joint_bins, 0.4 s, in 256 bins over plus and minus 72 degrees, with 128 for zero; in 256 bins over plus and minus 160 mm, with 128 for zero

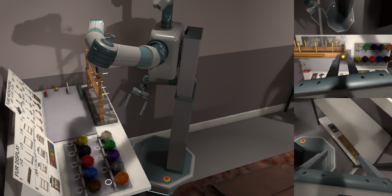R joints -32 10 -14 125 -150 69 -68, 261 -65 641, 24 54 -80, 96 -22 14, 128. L joints 143 65 -119 140 -62 88 112, 360 315 1142, 0 0 -100, -68 73 0, 27. Torso joints 730. Base. Camera -170 1527 1828, 17 -82 -54, -97 -23 5

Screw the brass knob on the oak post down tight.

128 128 128 128 128 128 128 255 120 130 137 128 127 131 45 0 128 128 128 128
